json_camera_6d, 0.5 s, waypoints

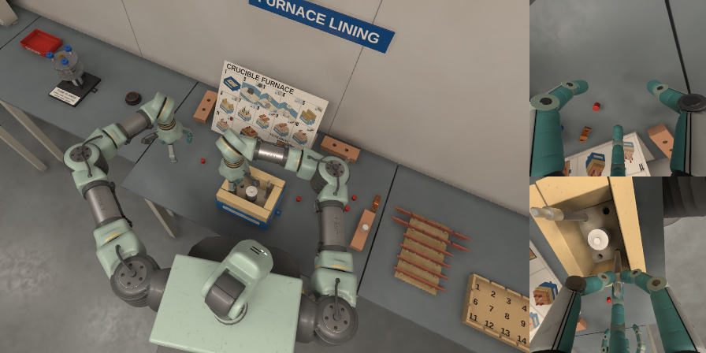R -102 17 1111, -7 44 89, -94 27 -20, 7, tips 0 -12 145, 10 6 146, -9 5 146. L -338 -112 1237, -5 44 89, -90 -40 15, 94, tips 0 55 147, 48 -28 147, -48 -27 147. Base. Camera 1953, 6 -45 -89
{"right": {"position": [-0.102, 0.017, 1.111], "rotation": [0.333, 0.855, -0.398, -0.941, 0.272, -0.203], "gripper": 0.007, "thumb": [0.000, -0.012, 0.145], "index": [0.010, 0.006, 0.146], "middle": [-0.009, 0.005, 0.146]}, "left": {"position": [-0.338, -0.112, 1.237], "rotation": [-0.425, 0.801, -0.422, -0.904, -0.403, 0.146], "gripper": 0.094, "thumb": [0.000, 0.055, 0.147], "index": [0.048, -0.028, 0.147], "middle": [-0.048, -0.027, 0.147]}, "base": [0.000, 0.000, 0.000]}

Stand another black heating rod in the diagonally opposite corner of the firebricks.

{"right": {"position": [-0.104, 0.026, 1.128], "rotation": [0.332, 0.855, -0.398, -0.941, 0.271, -0.203], "gripper": 0.021, "thumb": [0.000, 0.011, 0.130], "index": [-0.018, -0.013, 0.122], "middle": [0.020, -0.010, 0.122]}, "left": {"position": [-0.338, -0.112, 1.237], "rotation": [-0.425, 0.801, -0.422, -0.903, -0.404, 0.144], "gripper": 0.095, "thumb": [0.000, 0.055, 0.147], "index": [0.048, -0.028, 0.146], "middle": [-0.048, -0.027, 0.147]}, "base": [0.000, 0.000, 0.000]}
